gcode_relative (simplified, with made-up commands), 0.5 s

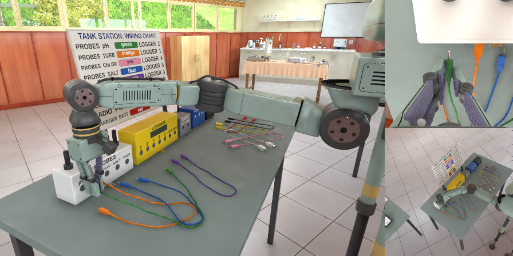R 775 347 60, -1 -1 -100, -1 -100 1, 12. Base. Camera 275 750 436, 44 -83 -34, -89 -47 0

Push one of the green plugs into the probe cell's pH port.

G91 G1 X6.9 Y1.3 Z-6.2 A-0.1 B0.4 C0.0 S0.0
